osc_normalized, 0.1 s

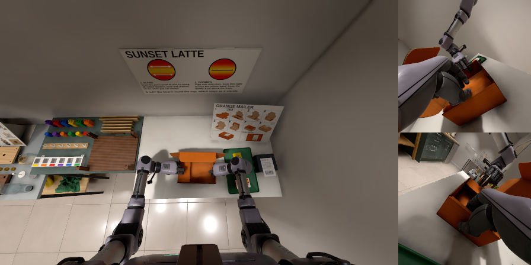R 291 -106 39, 1 21 -98, -7 98 20, 6, tips 16 35 124, 21 57 124, 5 57 123, -12 43 54, -28 41 51. L 299 114 88, -2 -48 -88, 3 88 -48, 11, tips 17 -37 122, 22 -64 125, 5 -62 125, -11 -41 66, -27 -38 60. Base. Camera 216 -1 976, 36 -1 -93, -2 -100 0

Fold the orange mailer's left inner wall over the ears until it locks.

[0.000, 0.000, 0.000, 0.000, 0.000, 0.000, 0.99, 0.000, 0.000, 0.000, 0.000, 0.000, 0.000, 0.000, 0.000, 0.000, 0.000, 0.000, 0.000, 0.000, 0.000, 0.000, -0.001, -0.008, 0.006, 0.110, 0.000, 0.000, 0.75, 0.002, -0.036, -0.013, -0.001, 0.011, -0.006, 0.000, 0.021, -0.009, 0.000, 0.000, -0.007, 0.000, 0.000, -0.007, 0.000, 0.000, 0.000]
